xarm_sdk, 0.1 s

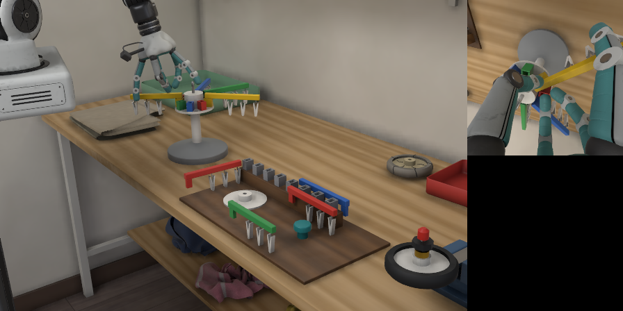R 446 275 976, 21 -15 -97, 52 86 -2, 17, tips 0 -17 145, 89 -29 145, 9 14 146, -9 14 145, -90 -29 145. Base. Camera 73 -1281 1387, 31 88 -36, 94 -35 -5
arm.set_servo_cartesian([446.3, 274.8, 976.1, -179.0, 14.8, 149.2])
arm.set_gripper_position(93)
arm.move_thumb(0.0, -17.0, 145.4)
arm.move_index(89.4, -29.1, 144.7)
arm.move_middle(9.2, 13.6, 145.7)
arm.move_ring(-9.4, 13.6, 144.7)
arm.move_little(-89.5, -28.6, 145.1)
base.move(0.0, 0.0, 0.0)

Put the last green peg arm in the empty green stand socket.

arm.set_servo_cartesian([445.8, 241.1, 990.2, -178.9, 13.6, 147.1])
arm.set_gripper_position(102)
arm.move_thumb(0.0, -17.6, 146.4)
arm.move_index(103.0, -33.3, 136.5)
arm.move_middle(10.1, 14.5, 146.7)
arm.move_ring(-9.9, 13.9, 145.7)
arm.move_little(-105.1, -33.8, 135.8)
